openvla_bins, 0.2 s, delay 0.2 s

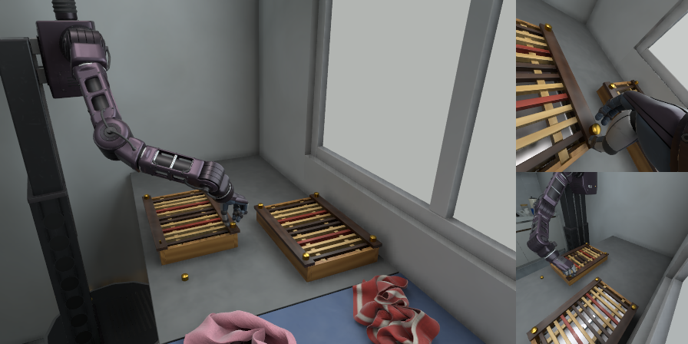R -77 142 1048, -2 92 39, 60 -30 74, 25, tips 12 20 104, 20 58 106, 5 58 105, -8 34 56, -18 33 50. Base. Camera 614, -1 -92 -38

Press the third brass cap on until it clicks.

128 127 128 128 128 128 78 128 129 128 128 128 128 128 128 128 128 128 128 128 128 128 128 128 128
